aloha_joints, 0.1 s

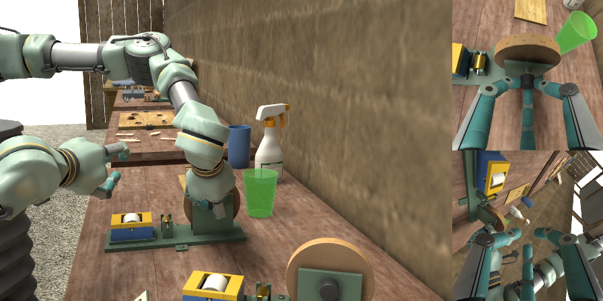R joints 43 26 -55 118 -109 48 129, 396 115 202, 0 98 -21, -19 20 96, 27, tips 0 -21 146, 19 11 147, -19 11 146. L joints 92 12 -121 69 -139 127 74, 554 241 94, -12 67 -74, 49 69 54, 17, tips 0 19 146, 17 -11 146, -9 -4 144. Torso joints 428. Base. Camera 826 -624 420, -27 94 -23, 96 28 0
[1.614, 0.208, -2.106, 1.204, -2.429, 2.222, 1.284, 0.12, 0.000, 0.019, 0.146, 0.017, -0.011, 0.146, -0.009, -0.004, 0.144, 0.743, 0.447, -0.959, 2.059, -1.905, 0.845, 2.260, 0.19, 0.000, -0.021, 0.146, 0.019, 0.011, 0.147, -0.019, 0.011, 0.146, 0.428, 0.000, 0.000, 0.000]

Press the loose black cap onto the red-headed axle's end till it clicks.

[1.598, 0.205, -2.108, 1.191, -2.433, 2.212, 1.286, 0.01, 0.000, -0.002, 0.135, -0.001, 0.011, 0.132, 0.000, 0.003, 0.138, 0.743, 0.447, -0.959, 2.058, -1.903, 0.845, 2.258, 0.19, 0.000, -0.022, 0.146, 0.019, 0.011, 0.147, -0.019, 0.011, 0.146, 0.428, 0.000, 0.000, 0.000]
